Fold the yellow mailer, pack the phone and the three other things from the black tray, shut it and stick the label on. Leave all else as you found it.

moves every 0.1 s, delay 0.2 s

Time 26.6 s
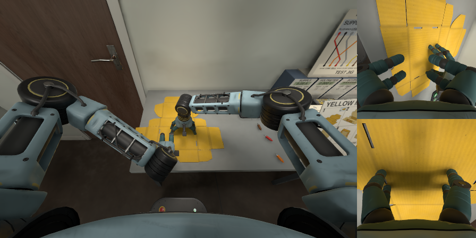C552 R513642338500600508400500498112t519435632i519567631m481566631r481434631e575558301 L494628303499581559499441581039t519528613i519472613m481472613r481528613e431551299 E500552

R499485533506501500500t500503501 L499533480506501500500
R500491542506500500500t499496498 L500528487
R500497544506500500500t499494498 L500523494
R500503536505500501500t499494498 L500517499
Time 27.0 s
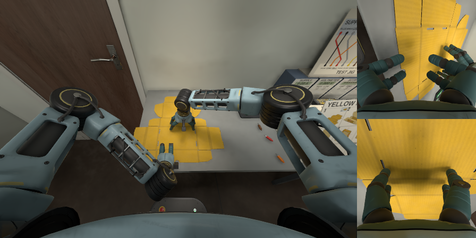C552 R512638347500599513400500499110t519440633i519566631m481566631r481434631e573557301 L494637297499577564499436577039t519528613i519472613m481472613r481528613e439561299 E500552

R500510523 L499512501
R500513511 L500506500
R501515503502500500500
R500510500 L500502500
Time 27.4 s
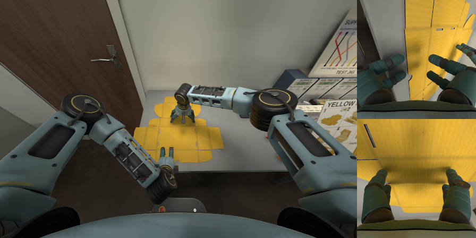C552 R512641357500599516400500499112t519434631i519566631m481566631r481434631e568560300 L494642297499577564499436577038t519528613i519473612m481473612r481528613e440563299 E500552

R500506499
Li500498501m500498501
hold
Rt500501500 Li500497501m500497501
